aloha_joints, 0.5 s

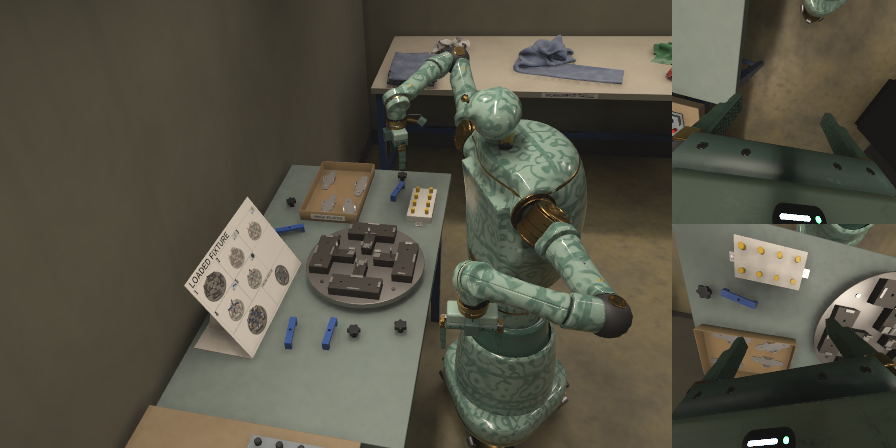R joints 32 120 -15 137 -91 93 -173, 290 -377 1071, 0 0 -100, 1 100 0, 110. L joints 132 95 -107 121 -133 133 -131, 340 450 1046, 0 0 -100, -94 34 0, 110. Torso joints 302. Base. Camera 718 1309 2126, -9 -79 -61, -98 18 -9
[2.306, 1.649, -1.873, 2.117, -2.313, 2.314, -2.284, 1.00, 0.561, 2.089, -0.261, 2.399, -1.589, 1.617, -3.015, 1.00, 0.302, 0.000, 0.000, 0.000]

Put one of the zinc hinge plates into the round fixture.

[2.306, 1.656, -1.871, 2.117, -2.317, 2.317, -2.291, 1.00, 0.566, 2.091, -0.259, 2.405, -1.587, 1.618, -3.010, 1.00, 0.302, 0.036, -0.042, 0.097]
